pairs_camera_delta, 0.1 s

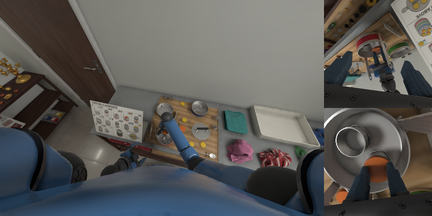R 29 184 889, 0 54 84, -90 -37 24, 34. L -134 263 661, 36 -7 93, -47 -88 12, 94. Base. Camera 918, 0 -55 -84

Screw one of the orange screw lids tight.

R: position x=+1 y=-1 z=-1 rotation rx=+0.0 ry=-1.9 rz=-3.5 grip=-1 | L: position x=+0 y=-1 z=+0 | base forward=+0 left=+0 turn_left=+0.0
